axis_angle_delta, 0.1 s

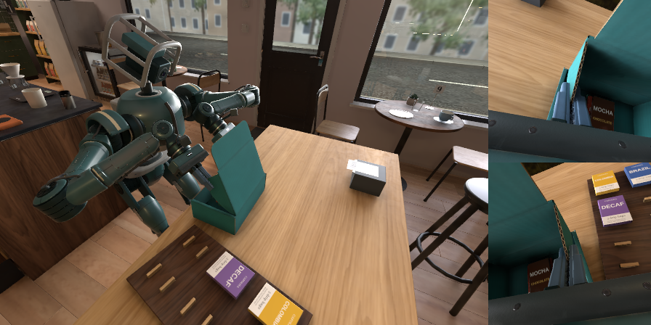R 497 -202 157, 80 0 -60, -4 -100 -5, 3. L 488 10 149, 78 11 -62, 17 -98 4, 3. Base. Camera 830 -595 593, -41 72 -57, 86 51 3

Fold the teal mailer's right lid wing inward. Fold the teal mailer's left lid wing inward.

right position: -0.2 0.2 -0.5; rotation: 0.72 -0.67 0.17 0.6; gripper: 0.5
left position: -0.2 -0.3 -0.3; rotation: -0.40 -0.91 -0.14 1.0; gripper: 0.5
base: 0.0 0.0 0.0
